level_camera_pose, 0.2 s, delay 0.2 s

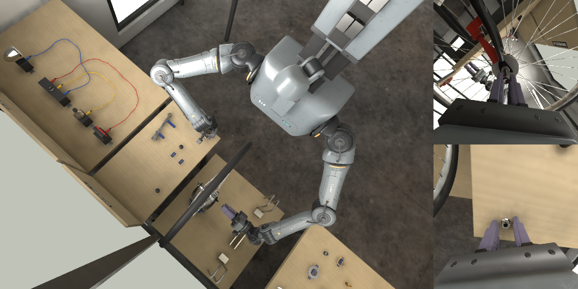R 106 1442 470, 0 100 1, -93 0 36, 32. L 197 1357 60, -75 0 66, -44 -74 -51, 14. Base. Camera 1458, 11 95 28, 99 -11 0
R526860368500600501407500536032 L549839265425500566456426449014 B500500500

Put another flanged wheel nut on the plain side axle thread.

R526860368500600500407500536003 L549839265425500566456426449000
